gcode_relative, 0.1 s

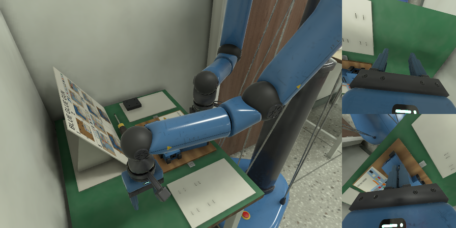R 342 23 858, 0 -1 -100, 41 91 -1, 8. L 608 202 862, 0 0 -100, 99 11 0, 56. Base. Camera 661 542 1432, -28 -73 -62, -93 37 -1

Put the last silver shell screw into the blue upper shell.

T1 G91 G1 X0.0 Y0.0 Z0.0 A0.0 B0.0 C0.0 S0.0
